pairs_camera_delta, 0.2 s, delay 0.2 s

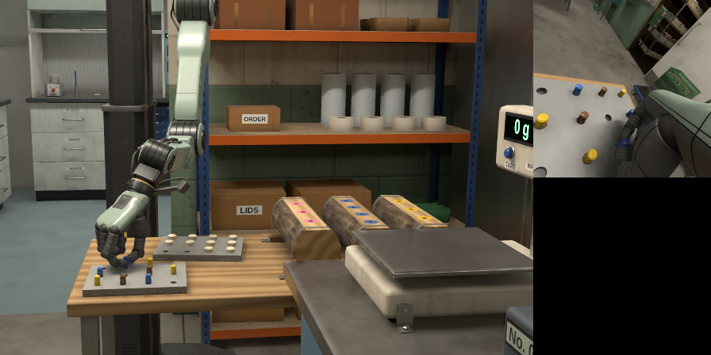R -317 197 1550, -1 98 18, -61 14 -78, 0, tips 22 40 128, 25 67 131, 8 52 85, -13 48 76. Base. Camera 1302, 1 -98 -18

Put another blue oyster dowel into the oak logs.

position x=+26 y=-61 z=-2 rotation rx=-0.1 ry=-0.9 rz=-0.2 grip=+1 thumb thumb_x=+1 thumb_y=+4 thumb_z=-1 index index_x=+1 index_y=-4 index_z=-1 middle middle_x=+0 middle_y=+0 middle_z=-6 ring ring_x=+0 ring_y=+1 ring_z=-5 | base forward=+0 left=+0 turn_left=+0.0
